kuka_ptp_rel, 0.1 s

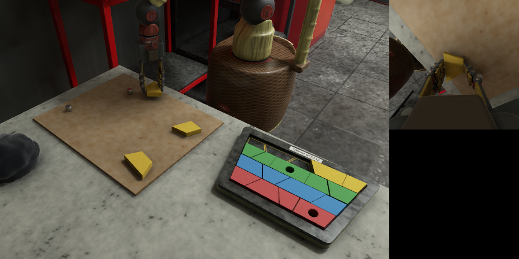R joints 24 1 38 109 0 32 -84, 436 -175 55, 1 0 -100, 87 -49 1, 50. Torso joints 103. Base. Camera 1138 609 709, -60 -49 -64, -65 76 2

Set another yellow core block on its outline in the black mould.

PTP_REL {A1 -0.99, A2 -1.40, A3 -0.73, A4 0.69, A5 -0.11, A6 1.44, A7 3.07}
GRIP(44.5)
